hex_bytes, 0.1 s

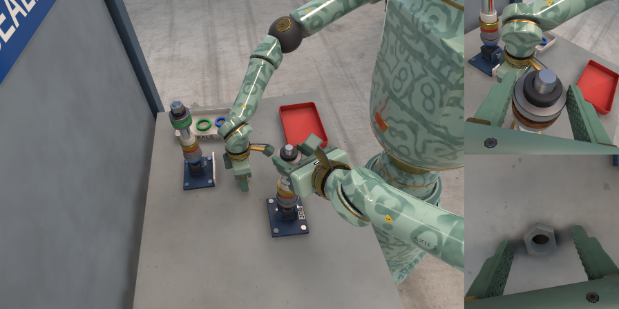R -58 781 554, 1 100 -1, 13 -1 -99, 64. L 63 524 424, -42 43 80, 88 0 47, 54. Base. Camera 1562, -9 76 64, 99 12 0

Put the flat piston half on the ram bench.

81882F75179C8308964E887E7FA7C680080080099E800800800
